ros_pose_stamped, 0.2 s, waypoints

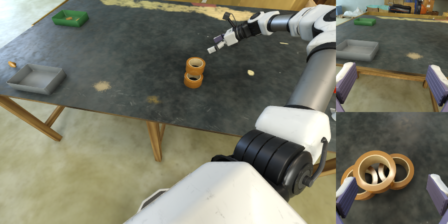R 588 -634 190, 65 38 -66, 50 -87 0, 96. L 578 324 250, 80 -59 -7, -60 -80 -1, 96. Camera 113 -41 637, 47 -31 -83, -56 -83 0
right_pose: {position: {x: 0.5877, y: -0.6343, z: 0.1897}, orientation: {x: -0.879, y: -0.237, z: -0.400, w: 0.106}}
right_gripper: {position: 0.0956}
left_pose: {position: {x: 0.5777, y: 0.3237, z: 0.2500}, orientation: {x: 0.693, y: -0.233, z: 0.648, w: 0.211}}
left_gripper: {position: 0.0960}

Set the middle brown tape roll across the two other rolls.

right_pose: {position: {x: 0.5740, y: -0.6443, z: 0.2077}, orientation: {x: -0.880, y: -0.233, z: -0.399, w: 0.110}}
left_pose: {position: {x: 0.5788, y: 0.3242, z: 0.2491}, orientation: {x: 0.694, y: -0.232, z: 0.648, w: 0.211}}
